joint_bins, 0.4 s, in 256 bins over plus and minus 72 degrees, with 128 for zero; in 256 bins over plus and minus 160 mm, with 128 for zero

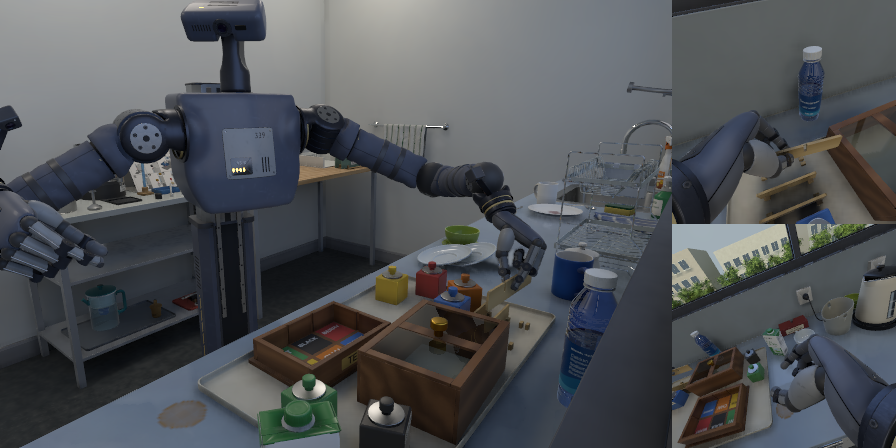R joints -3 61 25 107 98 -61 35, 500 -372 247, 17 80 -57, 98 -20 1, 18, tips 15 24 124, 15 70 125, 6 44 75, -10 40 66, -21 39 60. L joints 48 51 -45 93 52 -57 60, 652 274 117, 16 -45 -88, -95 -31 -1, 0, tips 15 -39 124, 16 -53 126, 6 -44 66, -10 -40 59, -21 -40 53. Torso joints 664. Base. Camera 1123 -412 431, -81 53 -26, 54 84 0

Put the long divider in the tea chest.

128 128 128 128 128 128 128 48 128 128 128 128 128 128 128 128 128 128 128 128 128 128 128 128 119 124 153 107 108 158 0 128 128 128 128 128 128 128 127 126 128 127 127 128 127 127 128 128 128 128
